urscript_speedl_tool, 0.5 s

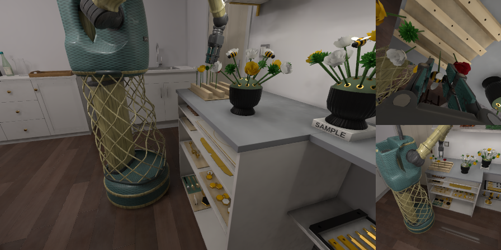R 147 55 1132, -20 97 -11, 58 3 -82, 30. Base. Camera 1146, 0 40 92, 100 1 0

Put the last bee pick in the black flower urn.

speedl(in_tool([-0.087, 0.100, -0.030, -0.11, -0.09, -1.08]), a=5)
rq_move(193)
set_base([0.000, 0.000, 0.000])
